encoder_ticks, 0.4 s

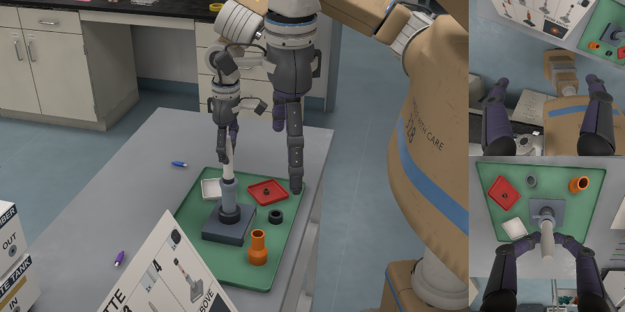R joints 120 25 -125 94 -67 25 87, 426 -252 211, 0 0 -100, 36 93 0, 16, tips 0 -16 145, 0 17 146. L joints 163 -2 -146 79 -59 80 -116, 369 177 481, 0 0 -100, 0 -100 0, 126, tips 0 75 146, 0 -74 147. Torso joints 586. Base. Camera 471 767 848, -5 -85 -53, -100 7 -2
3414,2335,628,3121,1289,2333,3040,16,0,-16,145,0,17,146,3897,2025,384,2945,1375,2963,730,126,0,75,146,0,-74,147,586,0,0,2048

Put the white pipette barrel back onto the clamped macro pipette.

3410,2336,630,3122,1290,2329,3040,2,0,-4,140,0,-2,138,3896,2024,383,2944,1376,2963,730,126,0,75,146,0,-74,147,586,0,0,2048
